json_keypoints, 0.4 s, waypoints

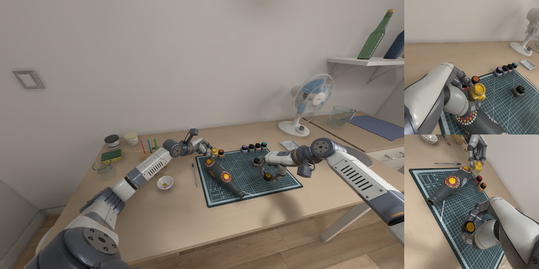R 558 17 105, 1 1 -100, 26 97 1, 24, tips 15 28 124, 24 67 125, 6 67 125, -10 43 56, -22 42 51. L 561 276 101, 40 -67 -62, -85 -53 1, 17, tips 14 -25 124, 15 -67 125, 7 -45 62, -10 -43 56, -22 -42 51. Camera 114 48 543, 70 45 -56, 54 -84 0
{"right": {"points": [556.7, 16.2, 224.8, 552.4, -4.3, 104.6, 563.6, 38.1, 105.0], "thumb": [15.5, 28.3, 124.2], "index": [24.0, 67.3, 124.9], "middle": [5.8, 67.2, 125.0], "ring": [-9.9, 43.2, 55.7], "little": [-21.8, 41.5, 50.9]}, "left": {"points": [512.4, 356.5, 175.9, 545.4, 266.6, 101.4, 576.5, 285.8, 100.9], "thumb": [14.4, -24.6, 124.0], "index": [15.0, -67.5, 125.0], "middle": [6.5, -44.8, 62.4], "ring": [-10.5, -42.5, 55.7], "little": [-22.0, -41.7, 51.2]}}

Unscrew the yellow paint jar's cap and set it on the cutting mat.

{"right": {"points": [586.7, 39.3, 197.9, 579.5, 28.9, 77.7, 596.8, 52.5, 78.2], "thumb": [17.2, 48.1, 118.2], "index": [22.4, 56.7, 122.0], "middle": [5.5, 58.6, 121.4], "ring": [-10.0, 43.5, 55.5], "little": [-21.4, 41.5, 50.9]}, "left": {"points": [521.8, 406.4, 157.0, 580.3, 331.9, 82.6, 595.5, 347.1, 82.4], "thumb": [20.2, -66.1, 106.1], "index": [22.4, -28.1, 106.1], "middle": [6.5, -44.8, 62.3], "ring": [-10.7, -42.8, 55.3], "little": [-21.4, -41.0, 52.0]}}
